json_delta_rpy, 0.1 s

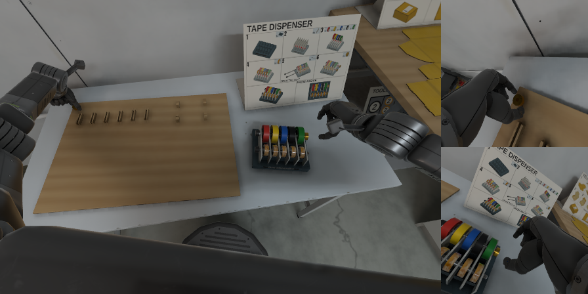R 462 -248 143, 20 14 -97, 98 4 21, 31, tips 15 15 124, 15 78 125, 6 44 74, -10 40 66, -21 39 59. L 538 662 30, 0 0 -100, -43 -90 0, 19, tips 15 -23 125, 15 -71 126, 6 -43 74, -10 -40 66, -22 -39 60. Base. Head 7 58. Camera 78 10 622, 50 7 -87, 12 -99 0

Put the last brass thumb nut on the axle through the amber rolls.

{"left": {"position": {"x": 0.3, "y": 0.2, "z": -1.5}, "grip": 0.14, "index": {"index_x": 0.0, "index_y": 1.2, "index_z": 0.0}}}
